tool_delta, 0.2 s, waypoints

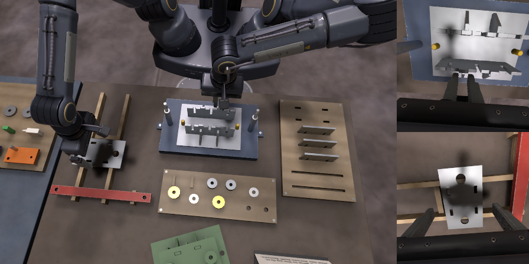R -321 732 279, 0 100 0, -9 0 -100, 108. L 56 722 415, 0 100 -1, -99 0 11, 16. Base. Camera 801, -1 91 40, 100 2 0

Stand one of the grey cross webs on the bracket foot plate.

R500500500 L503494455500500517506 B500500500
